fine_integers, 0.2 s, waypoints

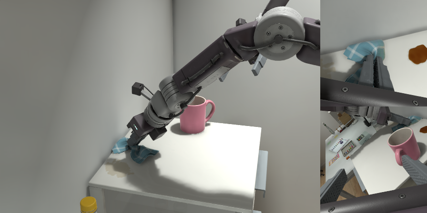R 440 -166 1033, 21 90 -38, 86 -36 -36, 110. L 694 83 900, 57 -32 -76, -49 -87 0, 5. Camera 349 897 1410, 28 -86 -42, -96 -29 -3
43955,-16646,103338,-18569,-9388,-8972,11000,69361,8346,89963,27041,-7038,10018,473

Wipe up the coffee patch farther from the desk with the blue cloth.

43997,-16617,103286,-18571,-9394,-8976,11000,70428,6586,89463,27061,-7092,9850,423
